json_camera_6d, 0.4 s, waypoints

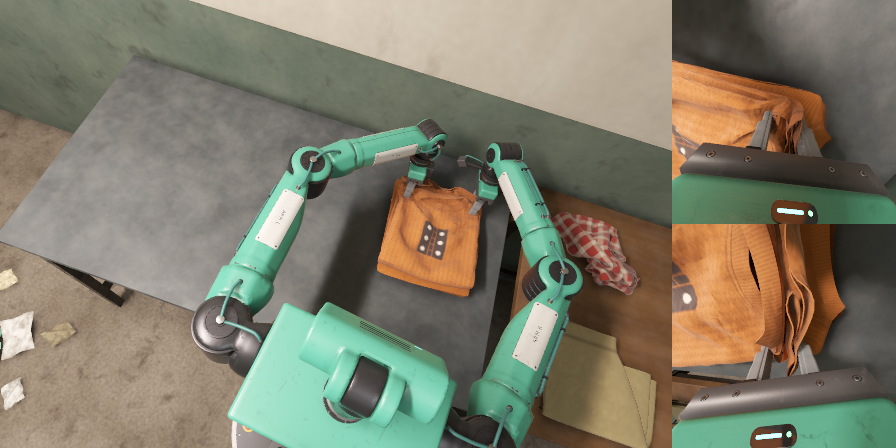R 419 -54 1300, -14 62 78, 23 -74 63, 32. L 223 -108 1309, -14 62 77, 23 -74 63, 32. Base. Camera 1175, 8 -42 -90
{"right": {"position": [0.419, -0.054, 1.300], "rotation": [-0.963, -0.267, 0.034, 0.227, -0.742, 0.631], "gripper": 0.032}, "left": {"position": [0.223, -0.108, 1.309], "rotation": [-0.963, -0.268, 0.034, 0.229, -0.741, 0.631], "gripper": 0.032}, "base": [0.000, 0.000, 0.000]}

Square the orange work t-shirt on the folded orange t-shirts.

{"right": {"position": [0.422, -0.063, 1.299], "rotation": [-0.962, -0.270, 0.028, 0.239, -0.796, 0.556], "gripper": 0.059}, "left": {"position": [0.225, -0.117, 1.308], "rotation": [-0.963, -0.267, 0.036, 0.240, -0.791, 0.562], "gripper": 0.060}, "base": [0.000, 0.000, 0.000]}
